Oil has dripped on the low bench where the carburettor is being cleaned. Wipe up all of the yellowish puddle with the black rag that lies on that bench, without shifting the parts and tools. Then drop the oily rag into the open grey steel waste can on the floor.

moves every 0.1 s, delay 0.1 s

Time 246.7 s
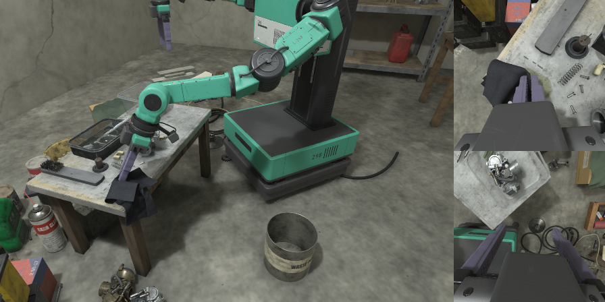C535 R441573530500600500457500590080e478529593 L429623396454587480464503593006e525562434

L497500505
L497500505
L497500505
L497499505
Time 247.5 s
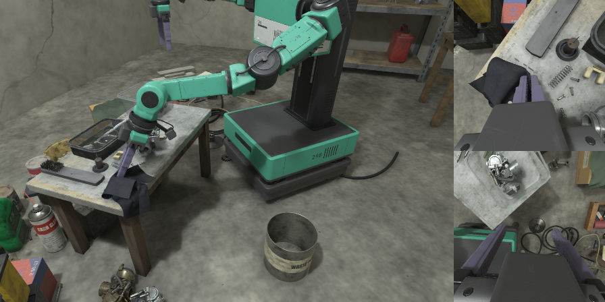C535 R441573530500600500457500590080e478529593 L427623400454587480464503593006e523562436

L498500505
L498500505
L498499506
L498499506
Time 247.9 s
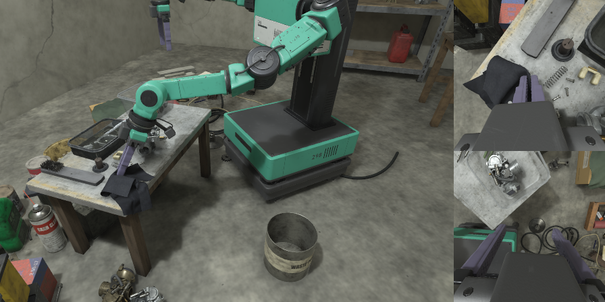C535 R441573530500600500457500590080e478529593 L426623402454587480464503593006e523562437

L499500505
L499500503
hold
hold
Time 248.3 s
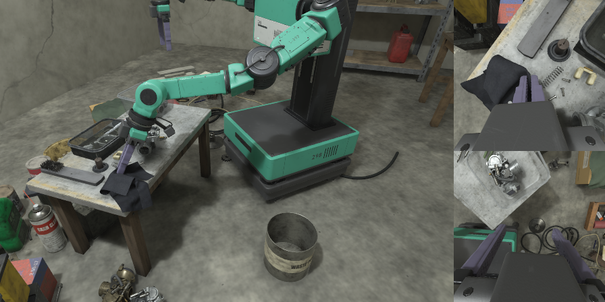C535 R441573530500600500457500590080e478529593 L426623403454587480464503593006e523562438

hold
L502500502
L504499503
L505499503
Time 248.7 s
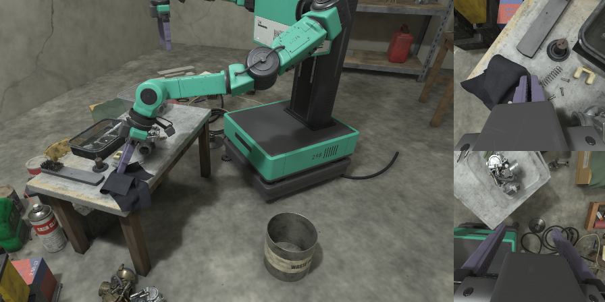C535 R441573530500600500457500590080e478529593 L426623404454587480464503593006e523562437

L505499503
L505500504
L505499504500500501500
L504499503
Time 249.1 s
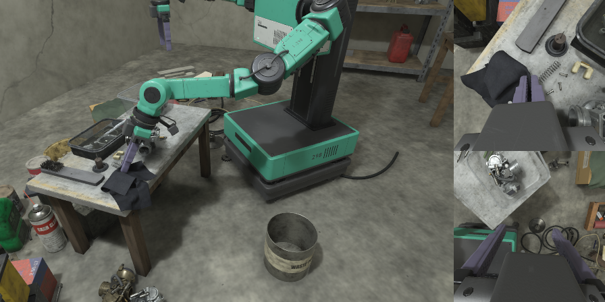C535 R441573530500600500457500590080e478529593 L428623405454587480464503593006e527565435

L504500504
L504500504
L504499504
L504499504e505501495
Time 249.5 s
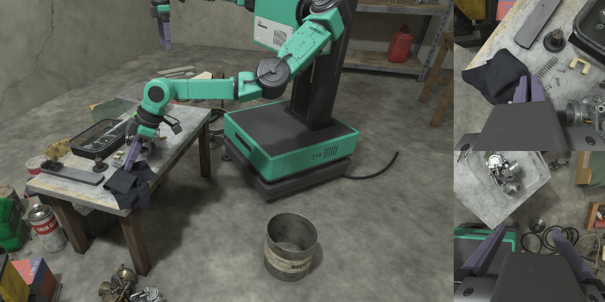C535 R441573530500600500457500590080e478529593 L430623407454586480464503593006e530568434

L504500504e505501495
L504500505
L503501505
L503500504
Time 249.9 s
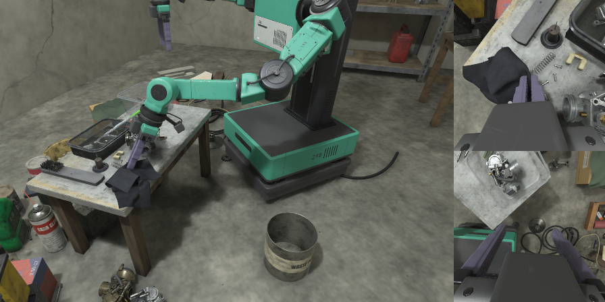C535 R441573530500600500457500590080e478529593 L432623409454586480464503593006e532569432

L503500505
L504500505
L504500505
L504500504
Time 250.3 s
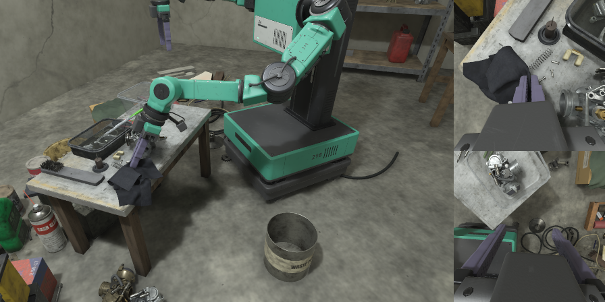C535 R441573530500600500457500590080e478529593 L433623410454586480464503593006e534570431

L504500503
L504500503
L505500503
L505500502
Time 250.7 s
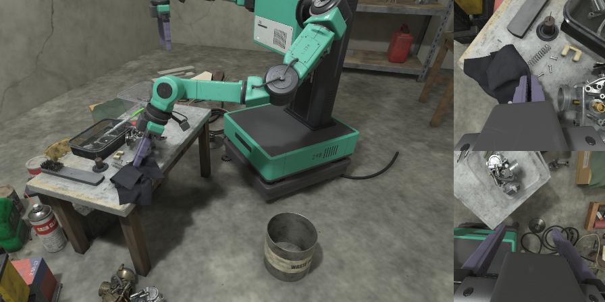C535 R441573530500600500457500590080e478529593 L435623412454586480464502593006e536571431

L505500502
L505499502
L506499501
L506499501
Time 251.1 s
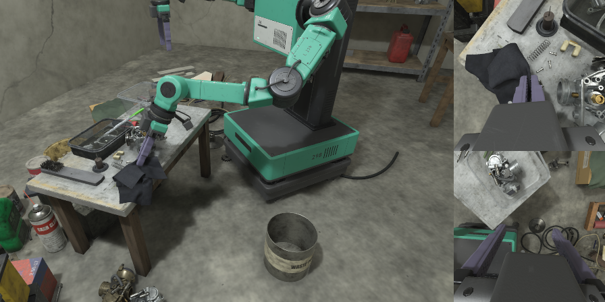C535 R441573530500600500457500590080e478529593 L437623412454586480464503593006e538572430

L505500502
L505500501
L506499501
L507499501
